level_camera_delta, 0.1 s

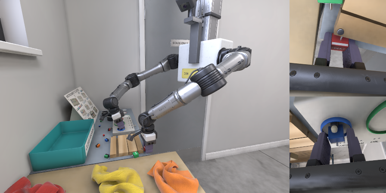R -163 386 826, 34 94 7, -22 1 98, 32. L 12 429 625, 1 100 0, -33 1 94, 23. Base. Camera 1292, 0 22 98, 100 1 0

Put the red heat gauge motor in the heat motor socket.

R500483500 L500487499500500500477 B500500500
